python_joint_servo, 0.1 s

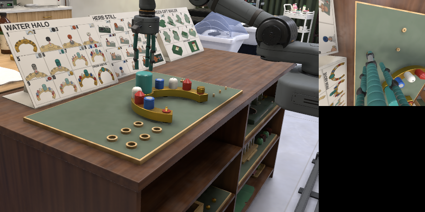R joints -13 14 61 38 -29 95 10, 724 28 90, 2 -1 -100, -63 -78 -1, 52. Torso joints 704. Base. Camera -85 1132 426, 52 -78 -35, -83 -56 4
arm.servo_j([-0.227, 0.237, 1.066, 0.671, -0.504, 1.655, 0.171])
arm.gripper.move(0.052)
torso.move(0.704)
base.move(0.000, 0.000, 0.000)

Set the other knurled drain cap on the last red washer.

arm.servo_j([-0.213, 0.225, 1.117, 0.644, -0.476, 1.608, 0.143])
